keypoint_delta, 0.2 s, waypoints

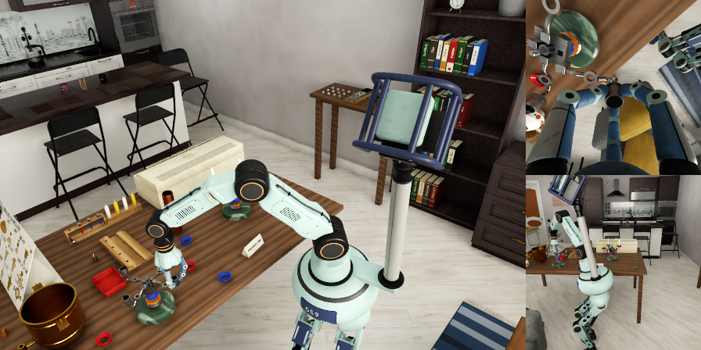R -376 1018 983, 2 100 -1, 89 -2 -46, 20, tips 0 -16 146, 16 10 146, -16 10 145. Base. Camera 1230, -3 52 85, 100 6 0

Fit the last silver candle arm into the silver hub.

R491502505512499494484501506t499516492i472488483m528485481 B500500500
